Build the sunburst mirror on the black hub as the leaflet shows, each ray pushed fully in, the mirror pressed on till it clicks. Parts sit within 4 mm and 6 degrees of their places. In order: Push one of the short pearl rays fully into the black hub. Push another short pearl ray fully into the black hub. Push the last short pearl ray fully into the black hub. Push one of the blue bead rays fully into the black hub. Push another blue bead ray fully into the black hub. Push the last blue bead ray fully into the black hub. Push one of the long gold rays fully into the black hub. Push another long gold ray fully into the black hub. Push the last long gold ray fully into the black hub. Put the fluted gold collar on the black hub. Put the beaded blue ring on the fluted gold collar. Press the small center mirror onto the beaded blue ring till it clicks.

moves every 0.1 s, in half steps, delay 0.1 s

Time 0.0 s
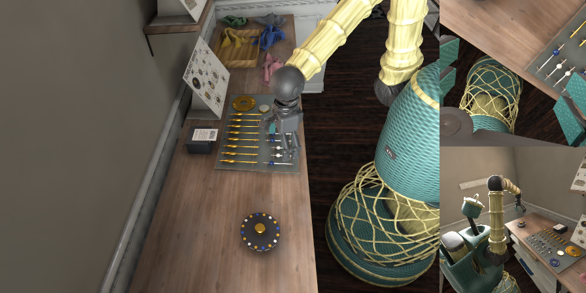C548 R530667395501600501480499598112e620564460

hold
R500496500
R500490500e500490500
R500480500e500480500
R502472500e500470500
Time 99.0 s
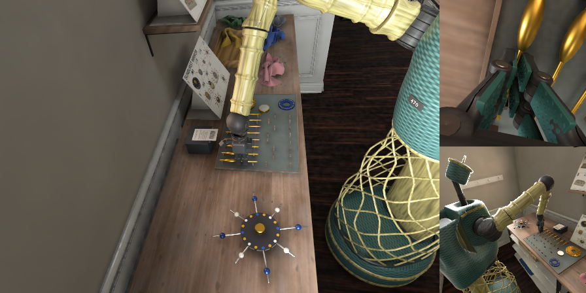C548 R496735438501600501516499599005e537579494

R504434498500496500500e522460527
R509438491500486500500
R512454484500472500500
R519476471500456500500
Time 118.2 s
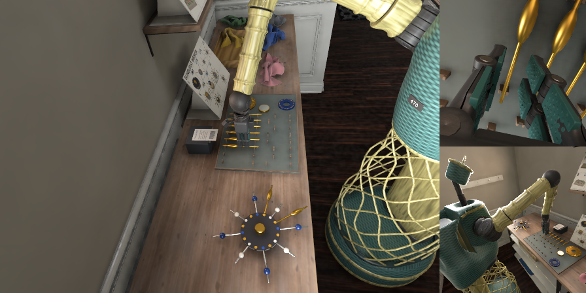C548 R499729460501600501515499599027e544571510

R500506500
R500514500
R502526500
R502536500
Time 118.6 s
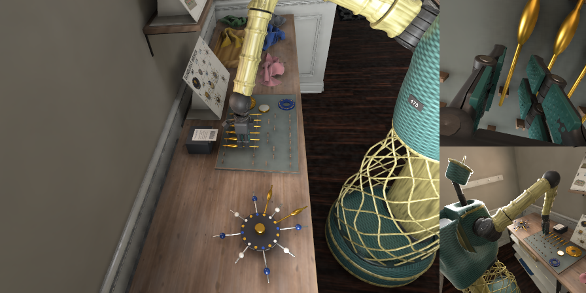C548 R500732461501600501515499599027e542573509

R500530498
R500518498e492516499
Re497508504
hold
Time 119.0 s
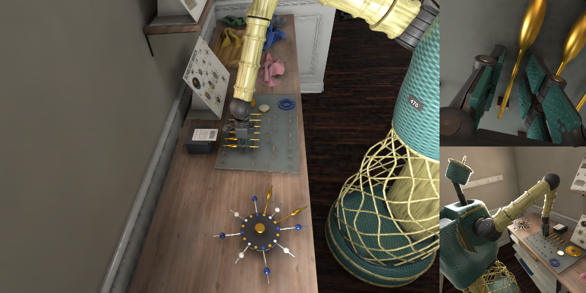C548 R500737460501600501515499599027e540576508

R500500500
R500500500500500500473
hold
hold
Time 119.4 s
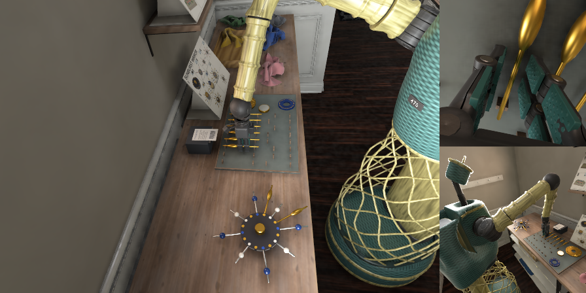C548 R500737461501600501515499599011e540576508

hold
hold
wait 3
R502490498
R502476498
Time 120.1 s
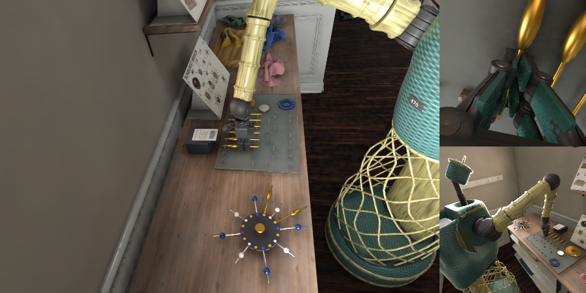C548 R500737461501600501515499599005e540576508

R500450498500502500500
R499430492500504500500
R498434468500512500500e520460495
R495456442500522500500e506474465
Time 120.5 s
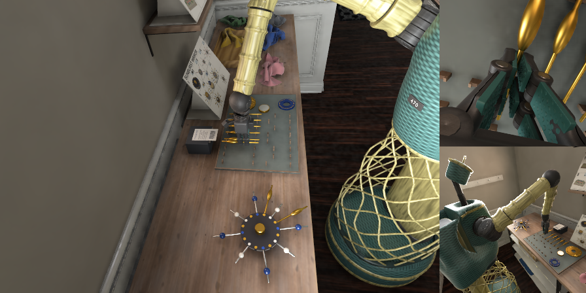C548 R499725459500600500518500598005e545567509

R488478407500534500500e490486421
R484492377500544500500e482496389
R485500365500550500500e482504373
R484500361500554500500e487508371
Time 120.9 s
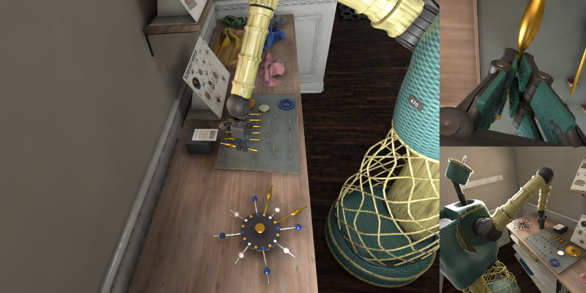C548 R497721437501600501545499589005e542566487

R482498361500554500500e494510374
R484500363498552500500e499514379
R485506369498550502500e501522385
R487516381498544502500
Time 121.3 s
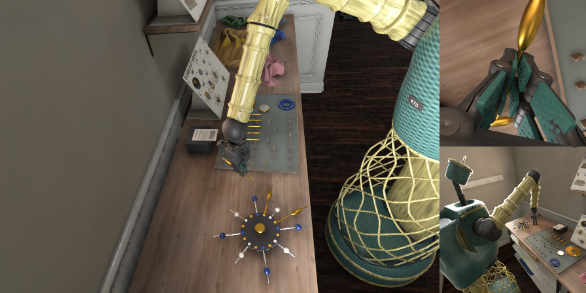C548 R493721407501600501577498564005e541570460

R491534412498534502500
R493548446498520502500
R496552472498510500500
R500544488
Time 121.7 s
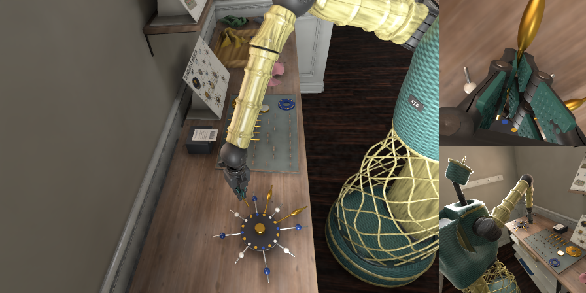C548 R491730389501600501589499545005e540579445

R503528494e495520491
R505512495e497508494
Re500502498
hold
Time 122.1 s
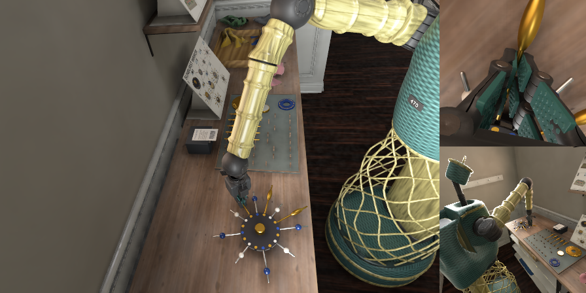C548 R492735388501600500590499544005e539582443

hold
hold
hold
hold
R502500498
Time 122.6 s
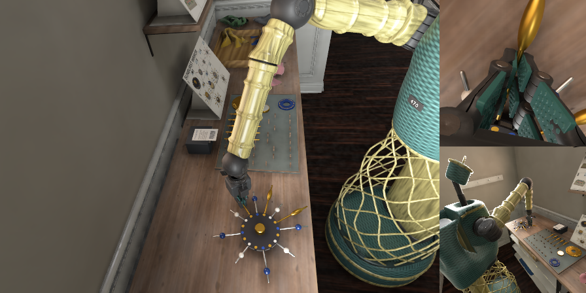C548 R492735388501600500590499544005e539582443

R503500496
R506500487
R509500479
R513500472
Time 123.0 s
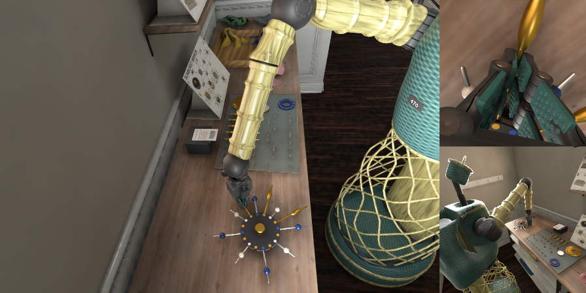C548 R493735385501600500590499544005e540582441

R514500470
R515498472e506500481
R513500476e504500485
R508500485e503502490
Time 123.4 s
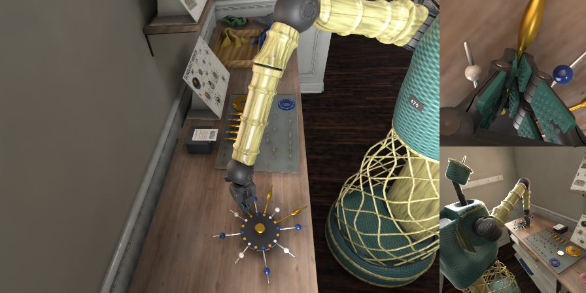C548 R496735379501600500590499544005e541582437

R503500494e501500496
Re500502498
hold
hold
hold
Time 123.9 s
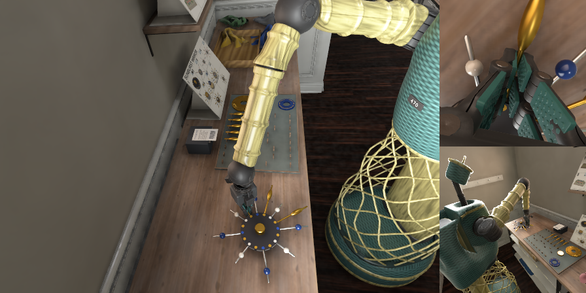C548 R496735379501600501590499545005e542582436

R503500496500500500516
hold
hold
hold
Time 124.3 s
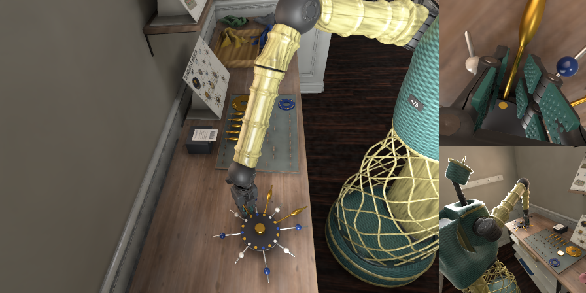C548 R496735378501600501589499545022e542582436

R498494502
R500484502
R500466500
R500442502e510460519
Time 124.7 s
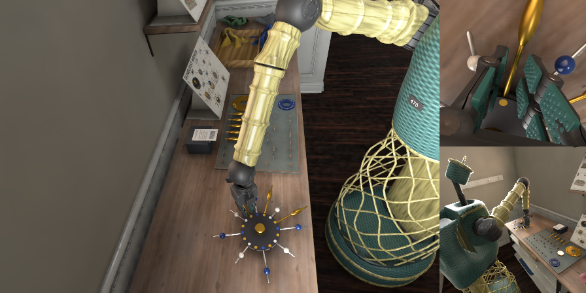C548 R496732378501600501589499545022e543579436

R503438520500494500500e509452535
R504454546500486500500e504458550
R504474576500478500500e496466567
R506492606500470500500e491474588
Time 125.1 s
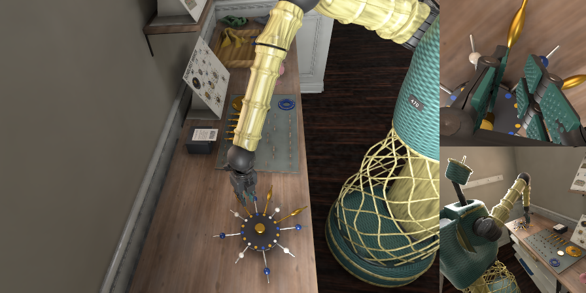C548 R497721388500600501585500553022e544570447

R506498628500464500505e489476604
R508500638500460498500e490482614
R506498638502460498500e495484618
R507500636502460500500e501490619
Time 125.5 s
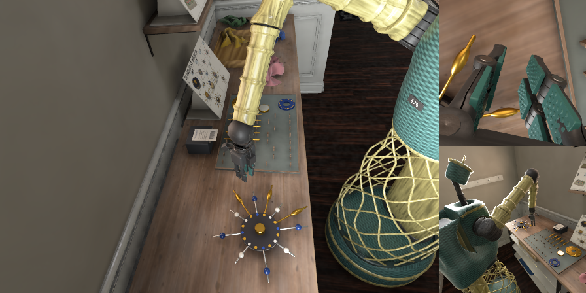C548 R498721418500600500565500576027e542565472

R507502636502460500500e505492618
R508500638502460500500e512496622
R507498636502460500500e518498623
R509500634502462498500e522504624
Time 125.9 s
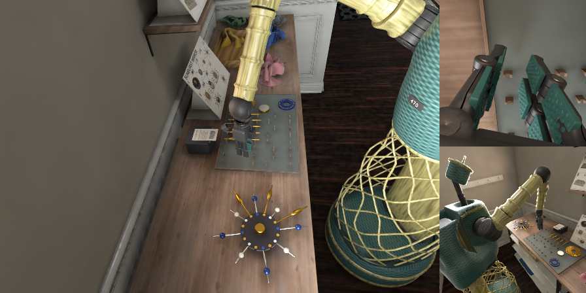C548 R500721448500600500539500592027e545564499

R507504620502466500500e522508610
R505512598500472500500e519514586
R505524568502480500500e507522554
R500532534502490500500e494522517
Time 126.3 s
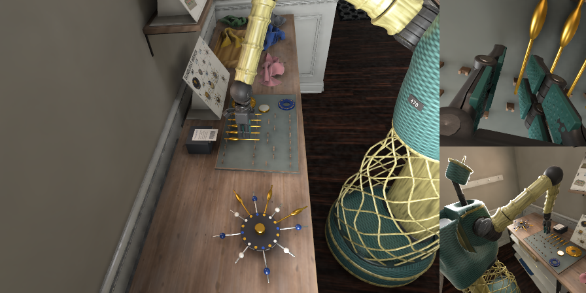C548 R501724470500600500518500598027e549567520

R500532512502496500500e487518496
R500520500e491512491
R502508498500500500500e495504493
Re498502496
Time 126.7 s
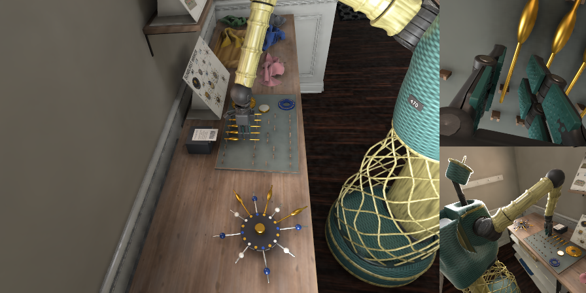C548 R501729472501600500516500599027e547570519

hold
R500500498
hold
hold
R500506500
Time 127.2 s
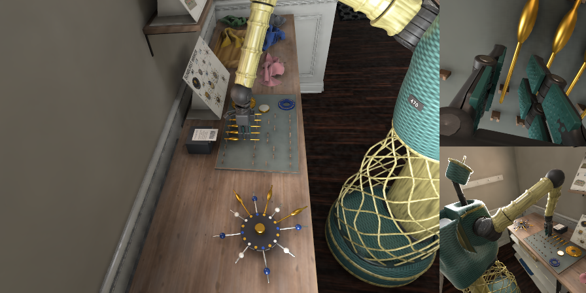C548 R501729472501600500516500599027e547570519

R500514500
R500526500
R500536498
R500530498
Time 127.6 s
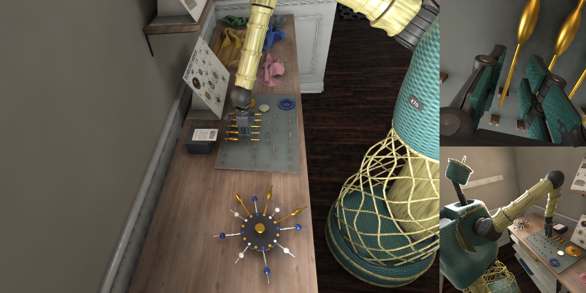C548 R501733472501600500516500599027e544574517

R500516500
R502506500
hold
hold
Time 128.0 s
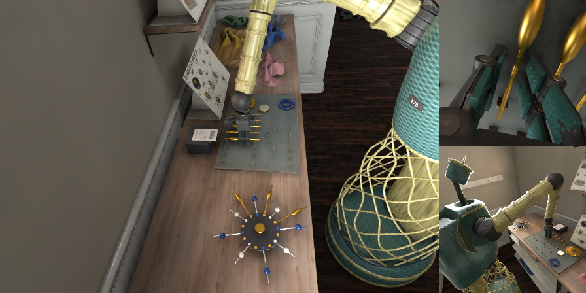C548 R501737472501600500516500599027e543575515

hold
R500498500500500500473
hold
hold
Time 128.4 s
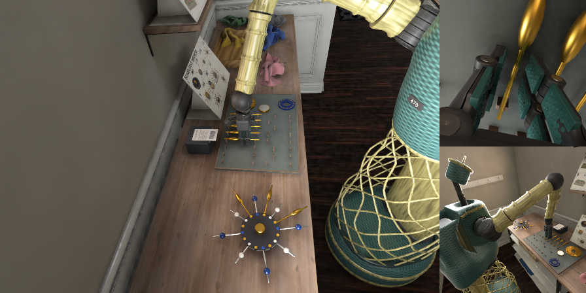C548 R501737472501600500516500599008e543575516

hold
hold
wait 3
R500490500e505496507
R502476498e510488513
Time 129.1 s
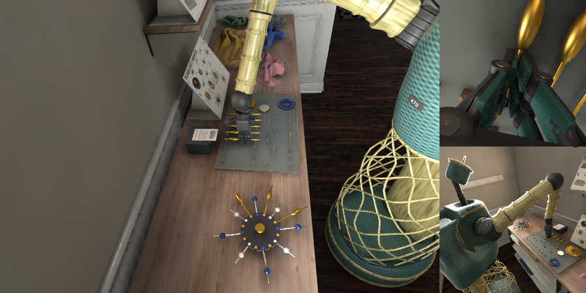C548 R501737472501600500516500599005e543575516

R501452496e520470518
R499432492e526460515
R498436472e520464501
R497454446502502500500e505474475
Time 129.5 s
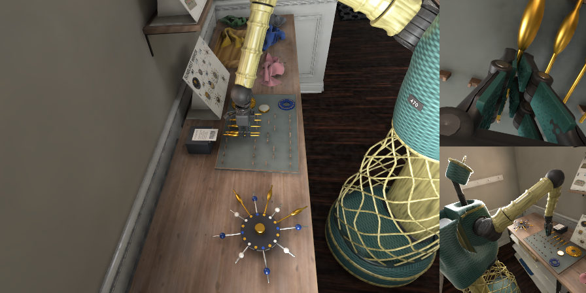C548 R501725470500600500516500599005e548567519

R493478414502504500500
R490494386500506500500
R490500374500506500500e472508407
R487498371498506500500e474514411
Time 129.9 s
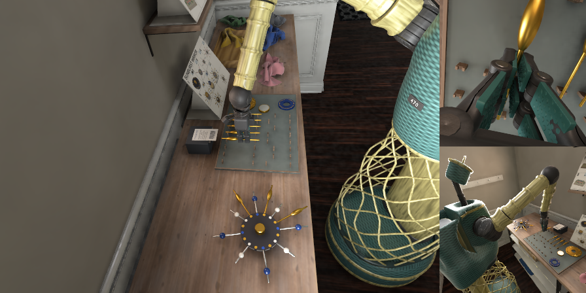C548 R499721450501600501519499598005e544566501

R482498373498506500500e476518410
R474498372498504500500e478524410
R470500373498504500500e481530414
R466500373498506502500e483534413
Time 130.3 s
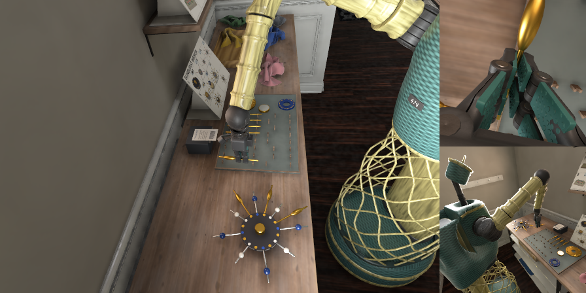C548 R495721422501600501523499597005e539572481

R460498378498506502500e485538415
R454498379500506500500e485546417
R446500380500506502500e487552417
R443502384498506502500e490556419
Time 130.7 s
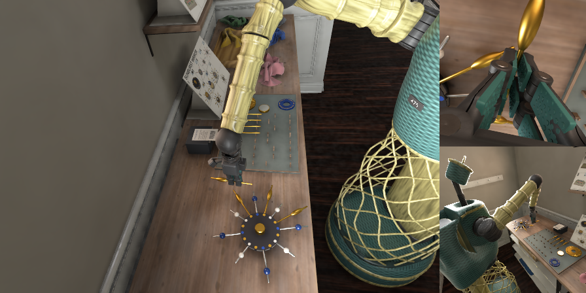C548 R485721394502600501528498596005e535582462

R446506392498504502500e492564420
R449516404498504502500
R461536430
R477550459
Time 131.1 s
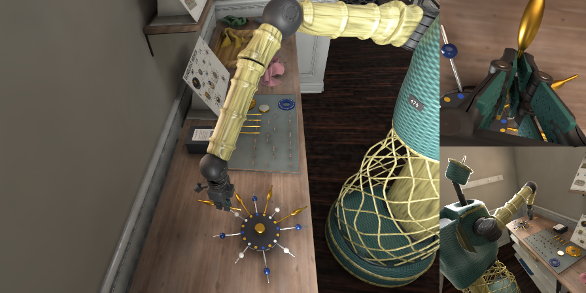C548 R474724372502600501531498595005e534597446

R493550479
R503542494
R508528499500502502500
R506512501
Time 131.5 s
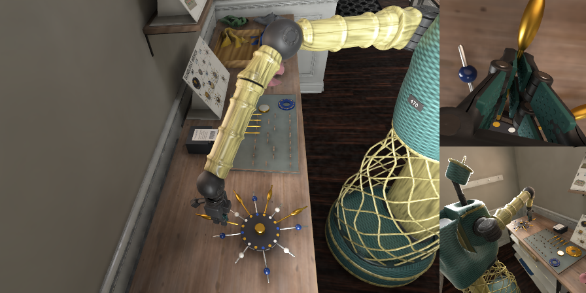C548 R473734367501600501532499595005e534605441

hold
hold
R500500500
hold
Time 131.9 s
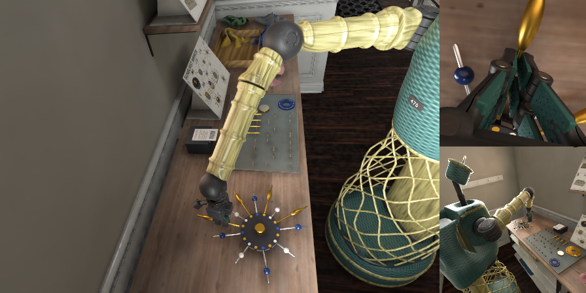C548 R473735367501600501532499595005e534605441

hold
hold
R502498502
R506498499
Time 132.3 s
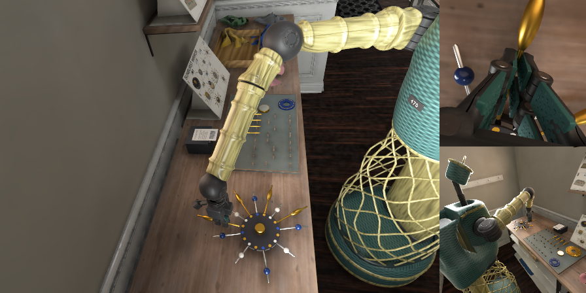C548 R473735367501600501532499595005e534604441

R514500496e499498504
R521500493
R527500492
R533498490
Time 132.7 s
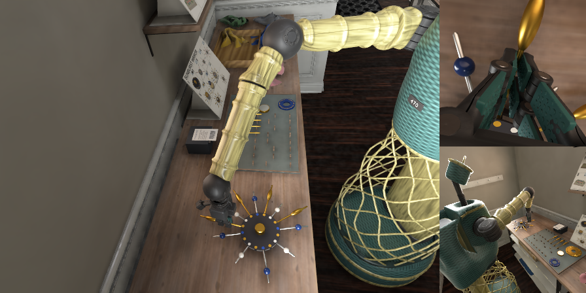C548 R477735366500600501532499595005e534602441

R531500488
R525500491
R515498494
R508498497
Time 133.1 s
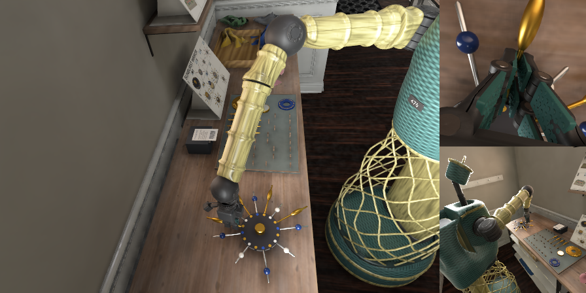C548 R483735364500600501532499595005e535600439

hold
hold
R504500498500498500516
hold
hold
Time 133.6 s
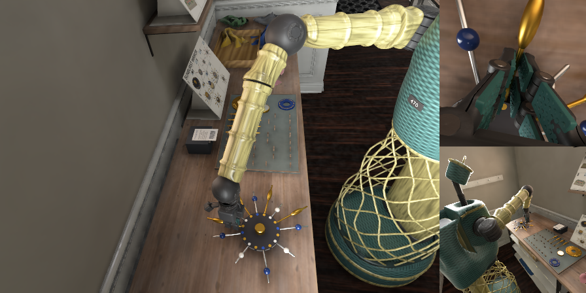C548 R483735364500600501532499595022e535599439

hold
R500494500
R500486500
R500468502
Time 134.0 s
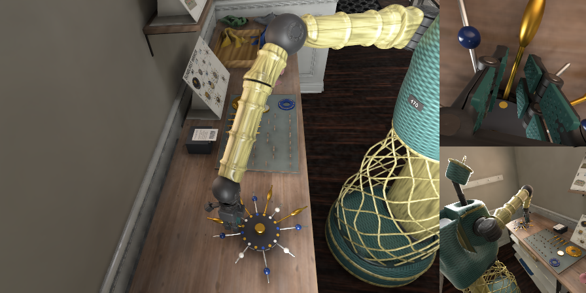C548 R483734364500600501532499595022e536598439

R502444504
R504438518e504454530
R507452541
R509474573500498498500
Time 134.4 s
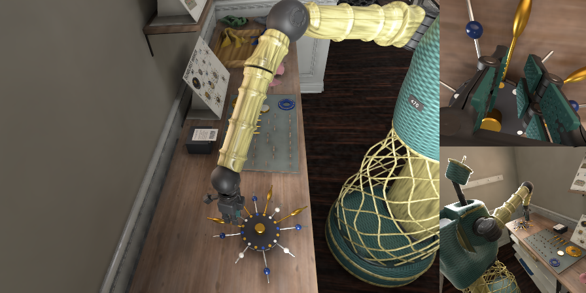C548 R484722368500600501532499595022e537588445

R515490603500496498500
R520498622500494500505e498456591
R523498628500494500500e500460597
R523500632500496498500e504462596
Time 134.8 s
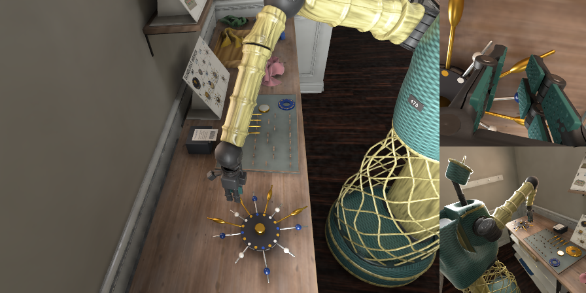C548 R488721394499600500528500596027e537578464

R523500632502496498500e508466594
R521500634502494498500e510470595
R521500636502494500500e514474597
R521500634502494500500e518476596
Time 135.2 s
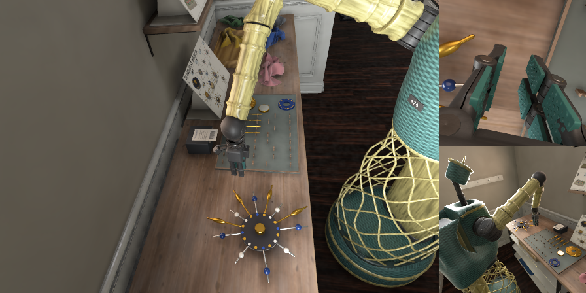C548 R493721423500600500524500597027e539571485

R523500632e520480596
R523500634502496498500
R523500634502494498500
R521500632500494500500e533490601
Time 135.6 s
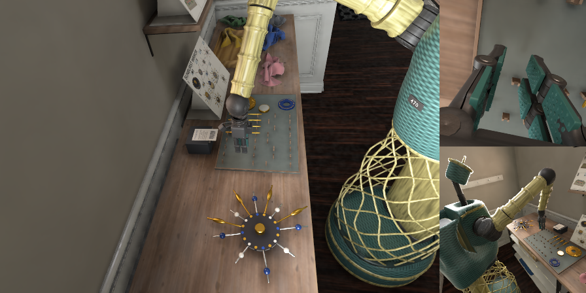C548 R498721449501600500521500598027e543567502

R520500628500494500500e537494602
R519504617502496500500e534498588
R516512595502496500500
R510522563
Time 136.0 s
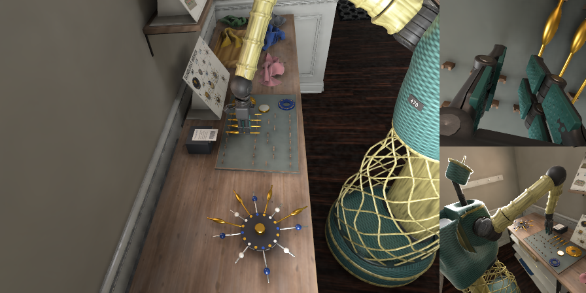C548 R502722478500600499516501599027e552566527

R506532531
R501532510
R500522502
R500508500
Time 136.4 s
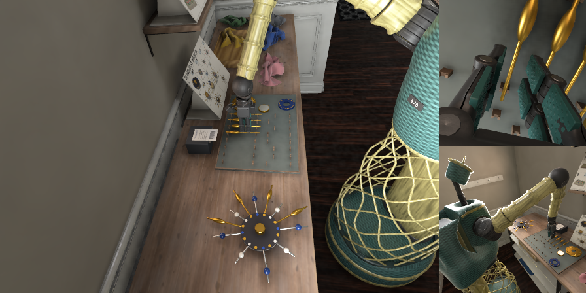C548 R503729483501600500516500599027e551570527

hold
R500500498
hold
hold
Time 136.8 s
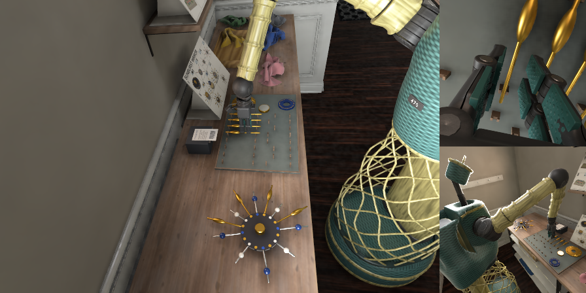C548 R503729483500600500516500599027e550570527

hold
R502504500
R502514500e494512501
R500528500e487522496
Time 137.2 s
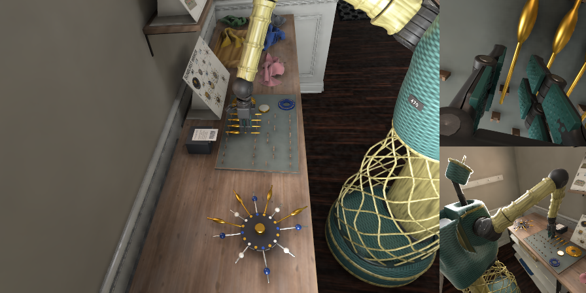C548 R503730483500600500516500599027e550571527

R500536500e482526488
R500528500e487520490
R502516498e491512493
R502506498
